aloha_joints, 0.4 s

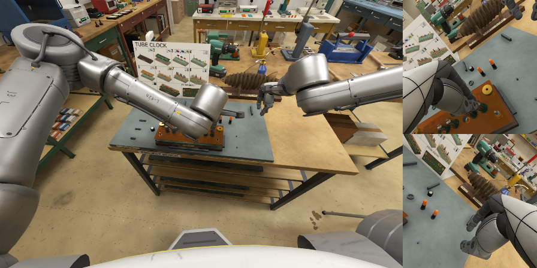R joints 111 83 -126 137 44 -50 95, 567 -281 167, 0 0 -100, 100 -1 0, 10, tips 15 32 134, 17 70 135, 7 47 80, -11 43 71. L joints 96 31 -95 126 49 -81 115, 529 -82 122, 0 0 -100, -99 15 0, 0, tips 17 -42 135, 18 -55 135, 7 -47 79, -11 -44 70. Torso joints 716. Base. Head -4 50. Camera 133 -8 550, 64 -4 -77, -7 -100 0
[1.675, 0.539, -1.662, 2.195, 0.860, -1.408, 2.008, 0.00, 0.017, -0.042, 0.135, 0.018, -0.055, 0.135, 0.007, -0.047, 0.079, -0.011, -0.044, 0.070, 1.933, 1.455, -2.196, 2.396, 0.775, -0.880, 1.665, 0.10, 0.015, 0.032, 0.134, 0.017, 0.070, 0.135, 0.007, 0.047, 0.080, -0.011, 0.043, 0.071, 0.716, 0.000, 0.000, 0.000, -0.071, 0.868]

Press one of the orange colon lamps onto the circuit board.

[1.676, 0.567, -1.657, 2.214, 0.864, -1.408, 2.002, 0.00, 0.017, -0.046, 0.134, 0.018, -0.056, 0.136, 0.007, -0.047, 0.079, -0.011, -0.044, 0.071, 1.931, 1.428, -2.186, 2.384, 0.784, -0.889, 1.685, 0.10, 0.015, 0.031, 0.134, 0.016, 0.070, 0.135, 0.006, 0.047, 0.080, -0.011, 0.043, 0.071, 0.716, 0.000, 0.000, 0.000, -0.070, 0.868]
